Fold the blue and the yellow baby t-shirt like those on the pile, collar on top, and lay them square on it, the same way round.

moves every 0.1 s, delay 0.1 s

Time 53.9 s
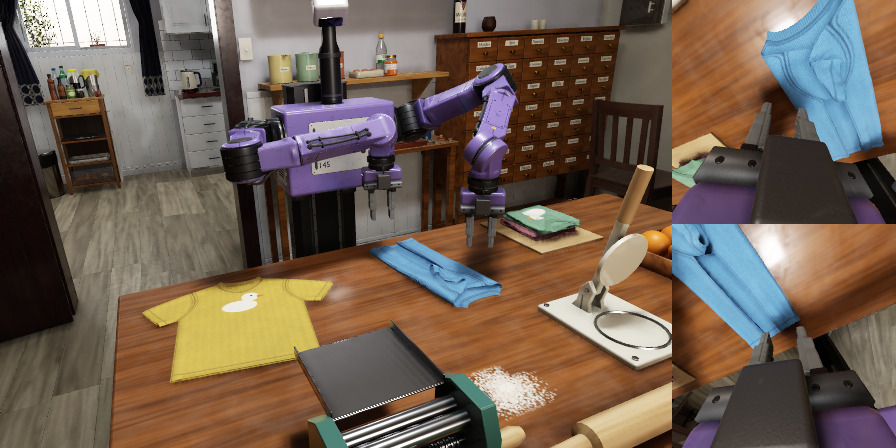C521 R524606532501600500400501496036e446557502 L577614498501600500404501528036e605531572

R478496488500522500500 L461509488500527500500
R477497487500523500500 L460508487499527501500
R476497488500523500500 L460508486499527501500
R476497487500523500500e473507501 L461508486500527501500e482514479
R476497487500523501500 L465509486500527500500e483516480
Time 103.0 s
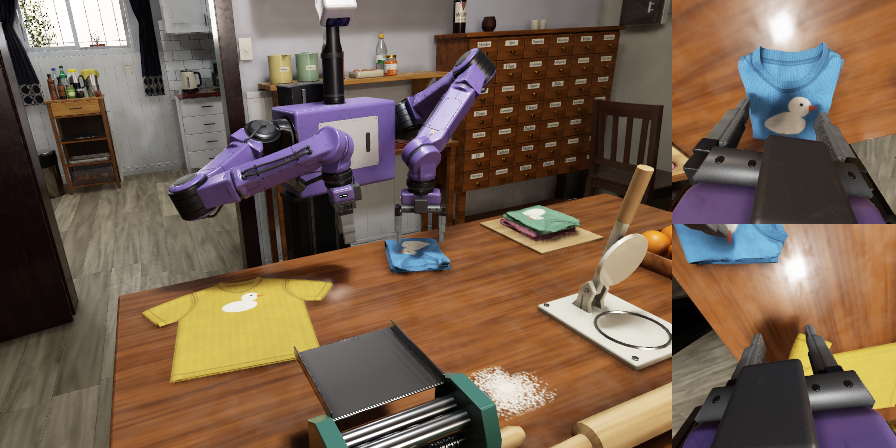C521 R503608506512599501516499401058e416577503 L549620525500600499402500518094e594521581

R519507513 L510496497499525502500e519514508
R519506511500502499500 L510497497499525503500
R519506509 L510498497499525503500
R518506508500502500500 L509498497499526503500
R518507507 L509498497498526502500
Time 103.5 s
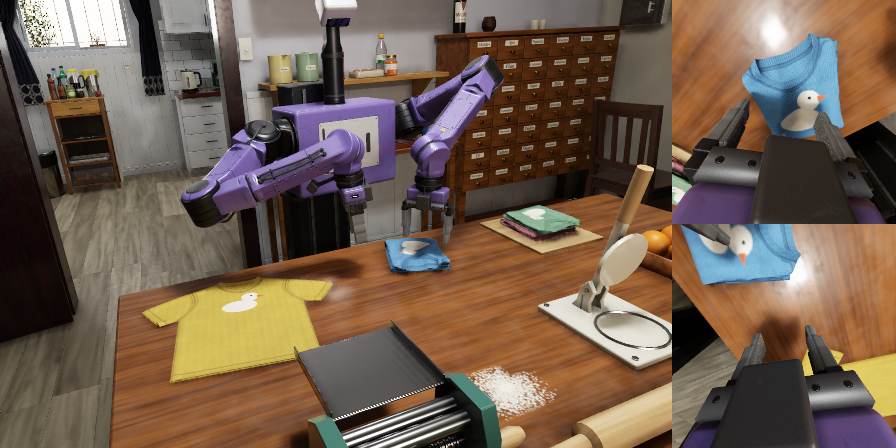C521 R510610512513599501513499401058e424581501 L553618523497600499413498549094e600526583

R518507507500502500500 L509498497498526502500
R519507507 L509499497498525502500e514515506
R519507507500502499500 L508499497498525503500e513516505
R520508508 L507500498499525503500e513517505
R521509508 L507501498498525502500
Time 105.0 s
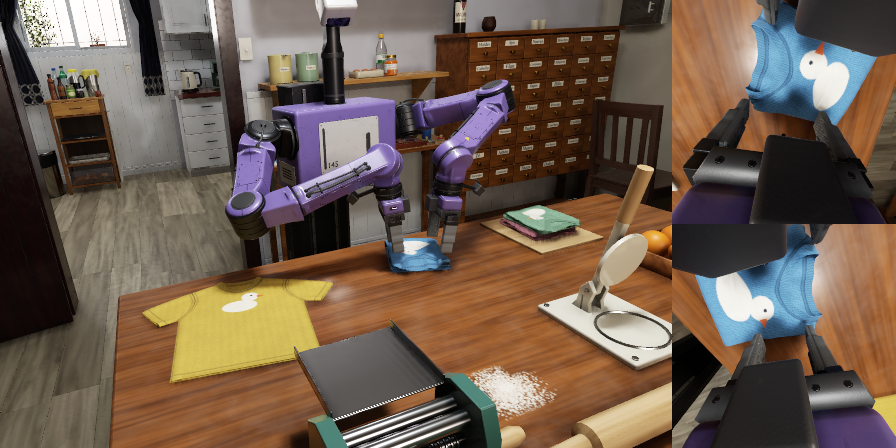C521 R533621519513599501507500400058e447589500 L560621521487599499489500599094e612542588

L500501500500502500500
hold
hold
hold
R499501501 L499501500500500500464
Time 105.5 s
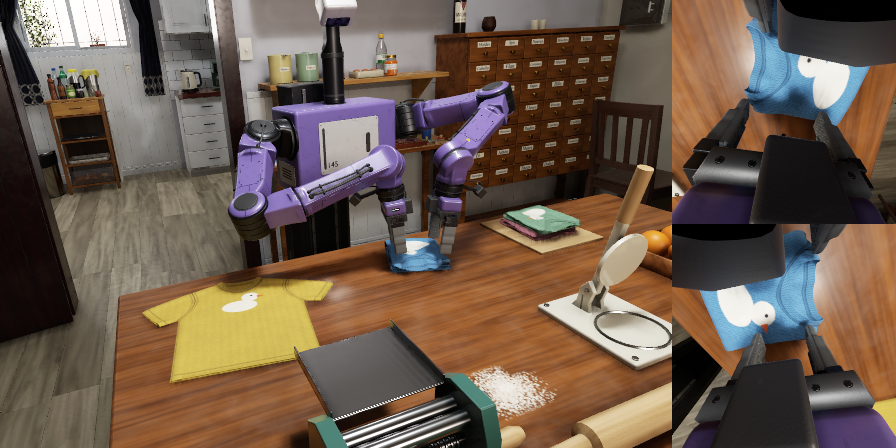C521 R534622519513599501506500400058e448589500 L560622521487599499494500600094e612542588

R499503501 L498503500
R499506501 L496506500
R499508501 L495508500
R499511501 L496510501
R499512501 L498512501
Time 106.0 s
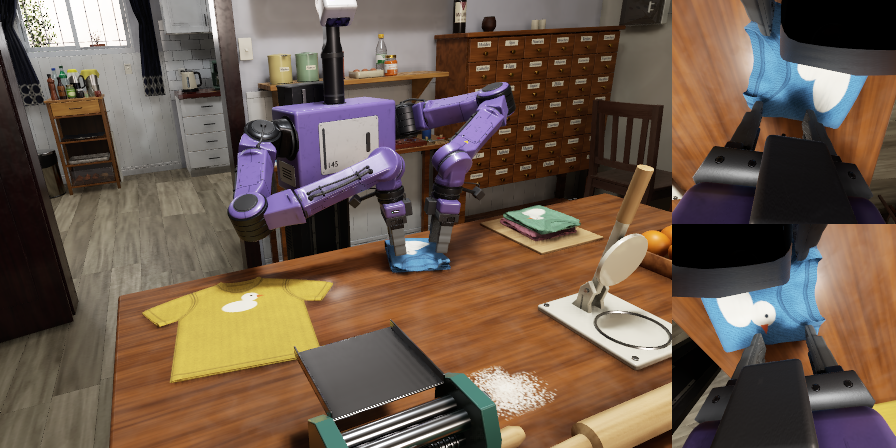C521 R534623519513599501506500400058e448590500 L559623521487599499494500600058e612543587

R500514500 L499513501
R500514500 L500514500
R500514500 L500514500
R500513500 L500513500
R500511500 L500510500
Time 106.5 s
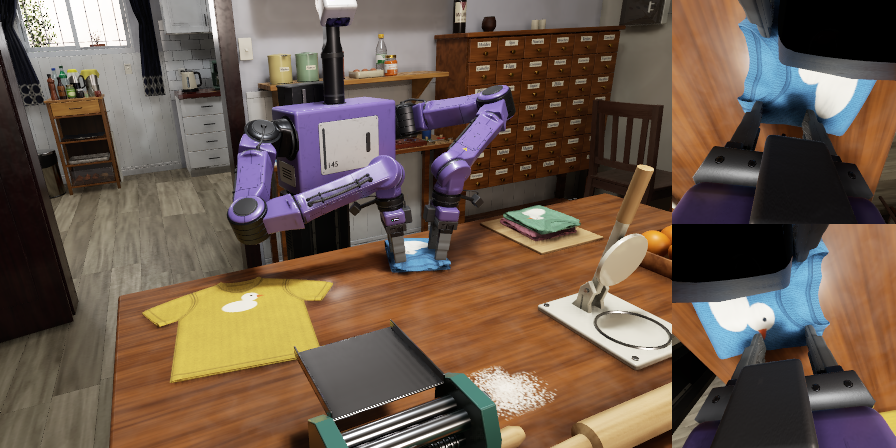C521 R534628519513599501506500400058e447592501 L559628521487599499494500600058e611545586

R500508500 L500508500
R500505500
hold
hold
hold
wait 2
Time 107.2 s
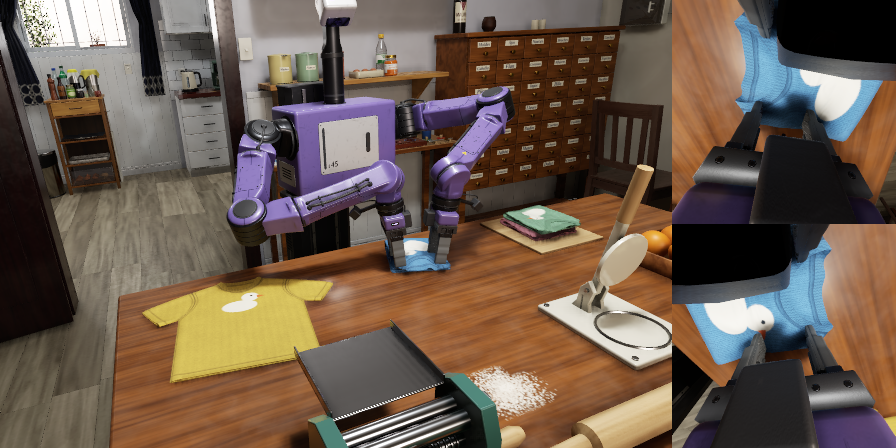C521 R534631519513599501506500400058e446594502 L559631521487599499494500600058e611546585

L500502500
L500503500
hold
hold
L500503500
hold
hold
hold
R500502500
R500503500
hold
hold
R500503500
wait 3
R500502500500500501490 L500503500500500500490
R500503500500500501490 L500503500500500500490
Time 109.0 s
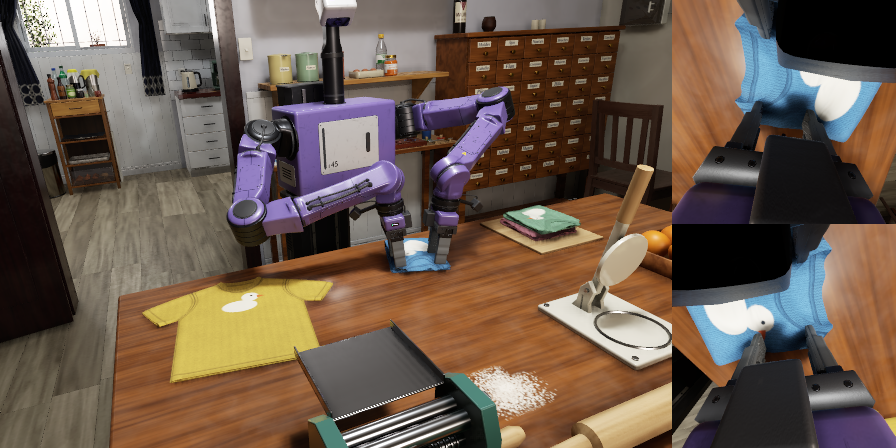C521 R534631519514599500506500400056e446594502 L559631521487599499494500600058e611546585

R500503500500500501490 L500503500500500500490
R500503500500500500490 L500503500500500500490
R500502500500500500490 L500503500500500500490
R500502499501500500490 L501503500500500500490
R500503499501500500490 L501503499500500500490
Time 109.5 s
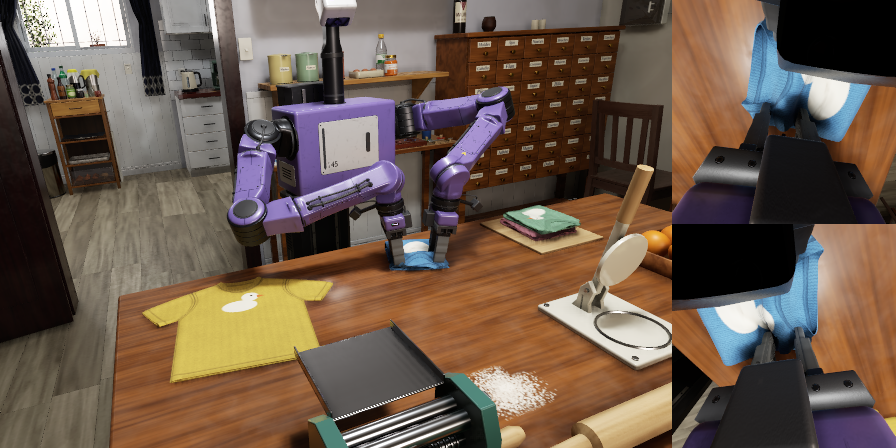C521 R534631520513599500506500400030e446594502 L558631521487599499494500600030e611546585

R500503499501500501490 L501503499500500500490
R500503500500500501490 L501503499500500500490
R500503500500500501490 L500504500500500500490
R500503500500500500490 L500503500500500500490
R500504499500500500492 L501504500501500500492
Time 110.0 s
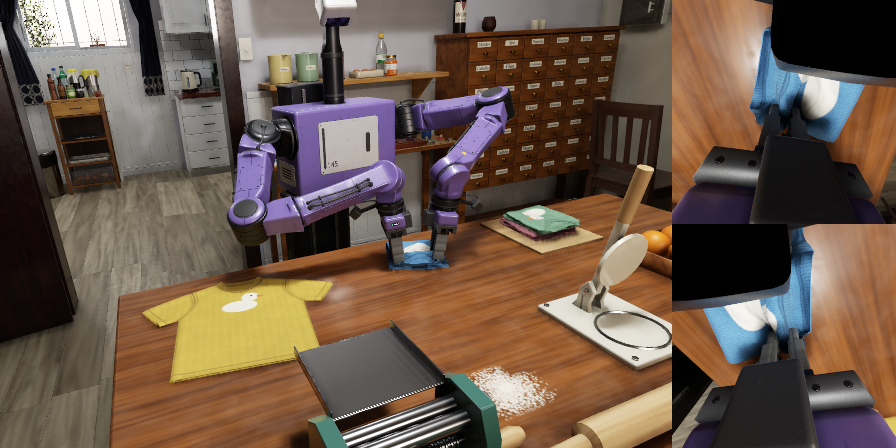C521 R534631520513599501506500400015e447594502 L558631521487599499494501600015e611546585

R500504499500500500492 L501503500501500500493
R500504499500500501494 L501504499501500500494
R500503500500500501494 L501503499500500500494
R500503500500500501494 L501504500500500500494
L501504500500499500494
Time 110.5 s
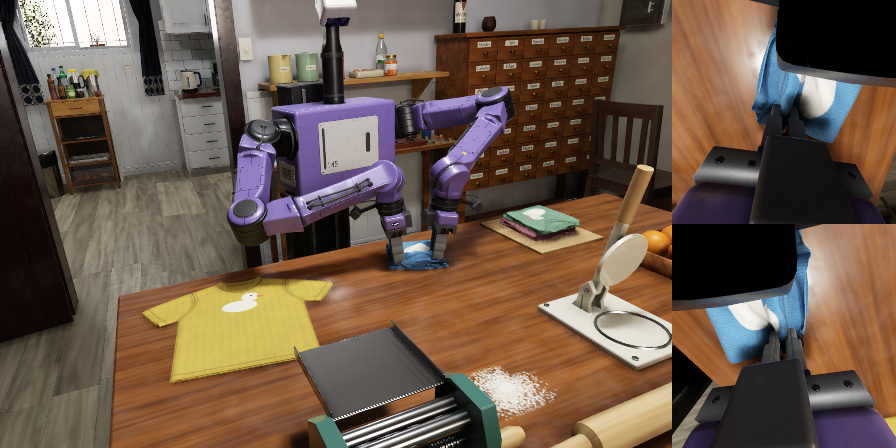C521 R534631520513599500506500400011e446594502 L558631521487599499494500600011e611546585

L501504500500499500494
L501504500500500500495
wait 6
R499500499 L501500500
R499496499 L501496500
R499489499 L501489500
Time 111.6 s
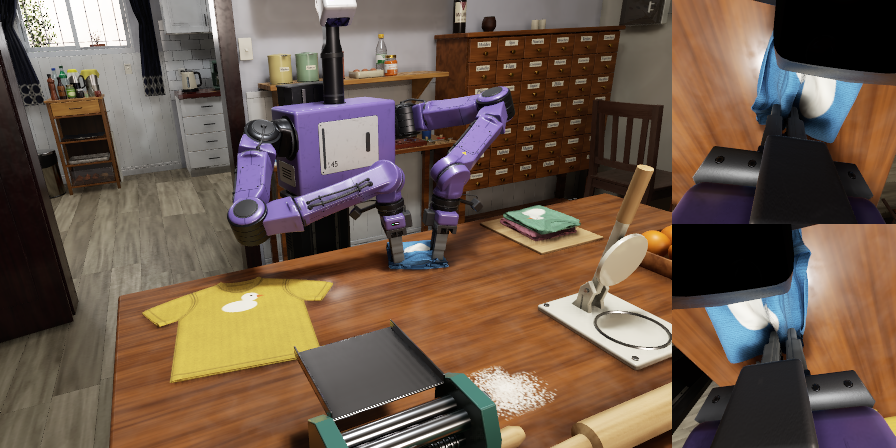C521 R534631520513599500506499400011e447594502 L558631521486599498494501600011e611546585

R500483500 L501483499
R500478500 L500478500
R500476501 L500476500
R500479500 L500479500
R500483500 L500482500
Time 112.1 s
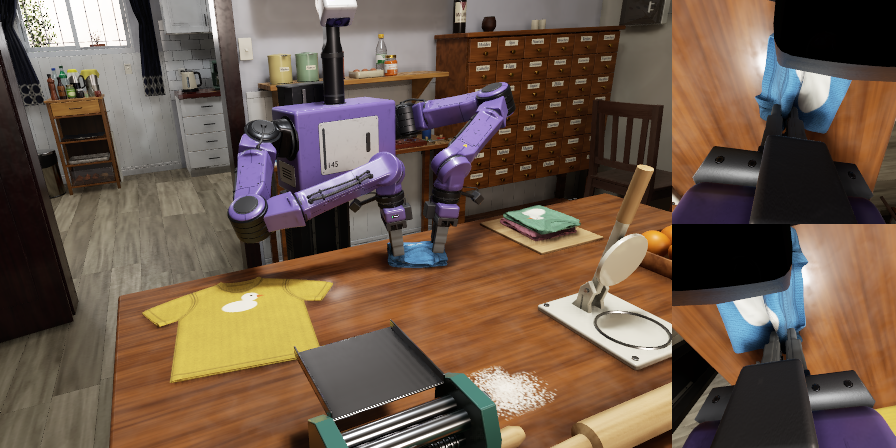C521 R534625519513599500506500400011e448591501 L559625521487599499494501600010e611543586

R500489500 L500489500
Le501499502
hold
hold
hold
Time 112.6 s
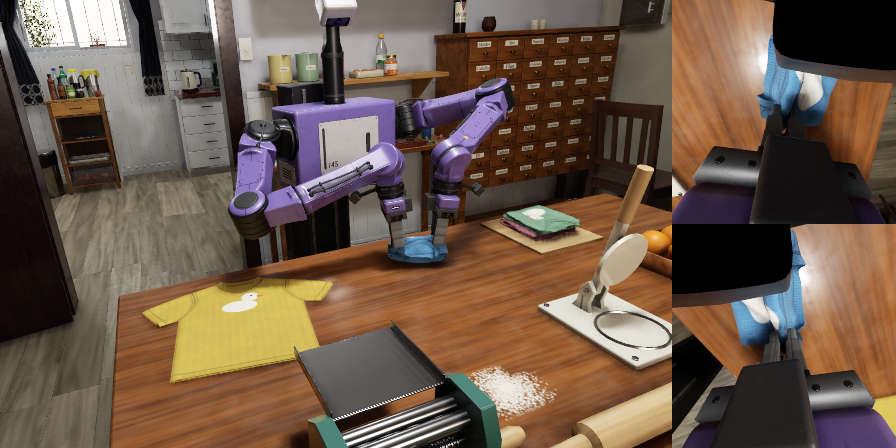C521 R534621519513599500506500400011e448588499 L559620521487599499494500600010e611540587

hold
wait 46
R500494500 L500493500
R500486500 L500486500
R500475500 L500475500
R500466500 L500466500e499486506
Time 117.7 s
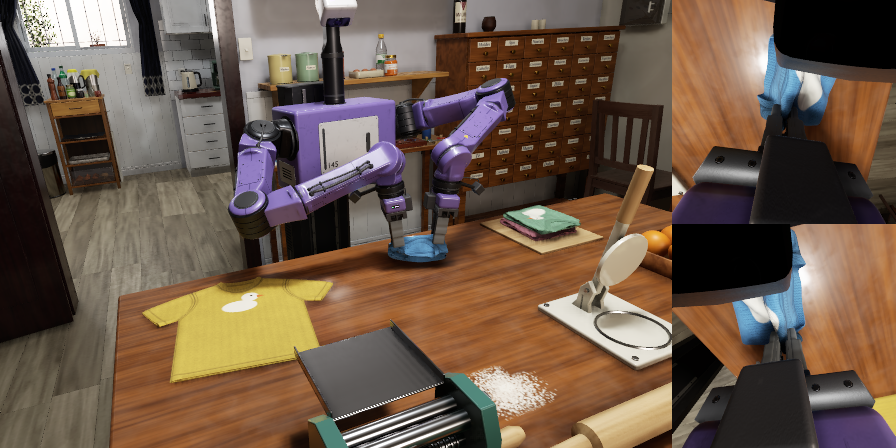C521 R534619519513599501506500400011e449588499 L559619521487599499494501600010e611540588

R499458501 L500458500e498482508
R500452501 L500452500e497480508
R500451501 L500452500e496480508
R500454500 L500454501e495481507
R500461500 L500462501e495484506
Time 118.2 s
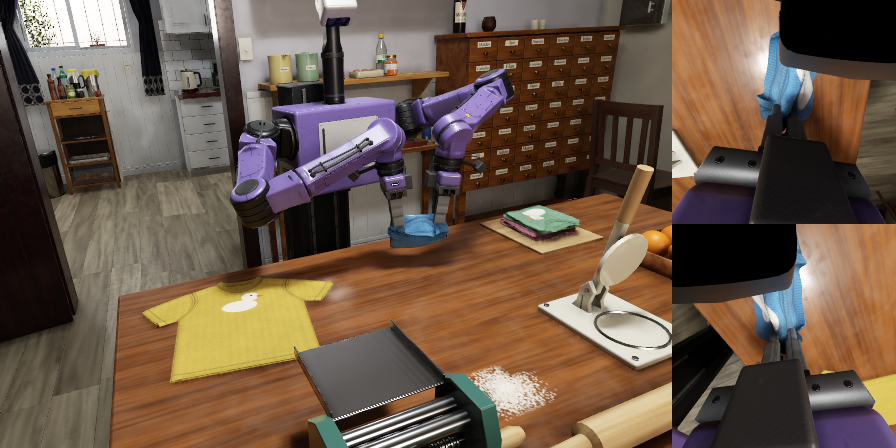C521 R534606519513599500506500400011e452579497 L559606521487599499494501600010e611533591

R499470500 L500470500e496487504
R499481500 L499481500e497492502
L500489500
R500496500
hold
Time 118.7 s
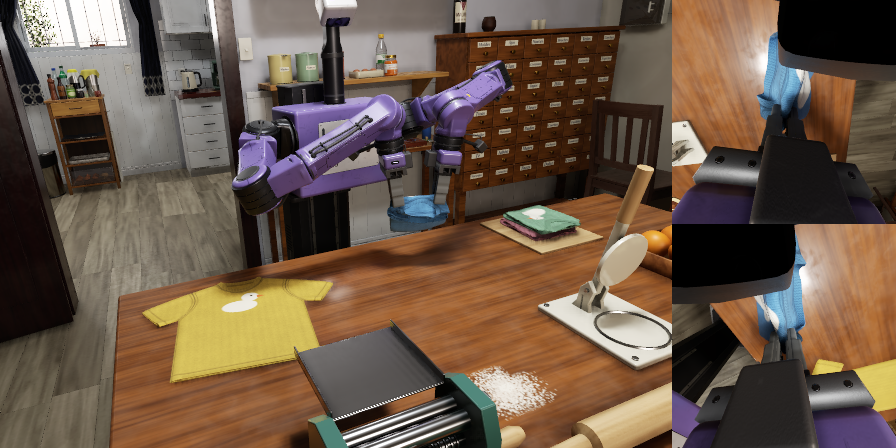C521 R534594519513599500506500400011e454572495 L559593521487599499494500600010e610529592

L500500500
hold
hold
hold
hold
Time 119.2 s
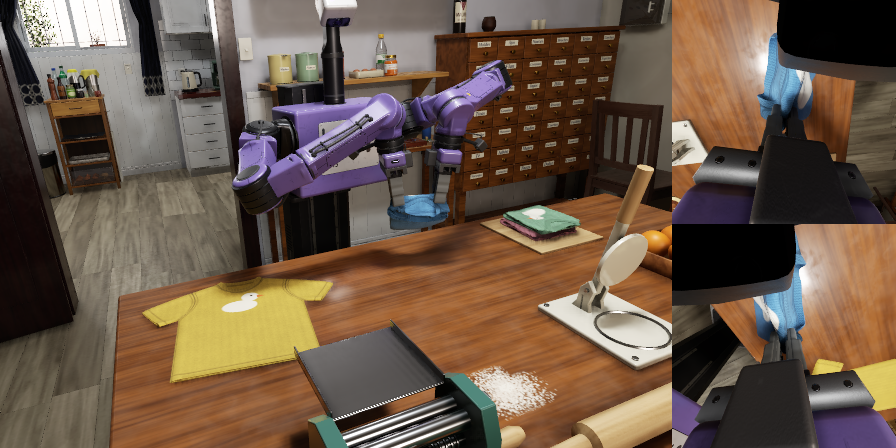C521 R534593519513599500506500400011e454572495 L559593521487599499494500600010e609529593

hold
hold
hold
hold
hold
